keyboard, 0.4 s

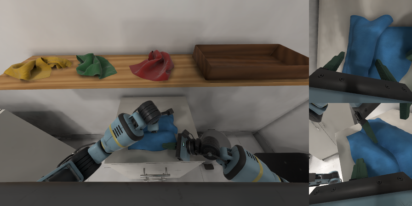R 54 546 186, -83 52 21, 25 1 97, 0. L 2 512 304, 10 93 36, 4 35 -93, 92. Base. Head 0 49. Camera 1323, 0 75 66, 100 0 0

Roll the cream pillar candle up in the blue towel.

R> a4 f9 z4 L> d1 f16 w3 k8 x3
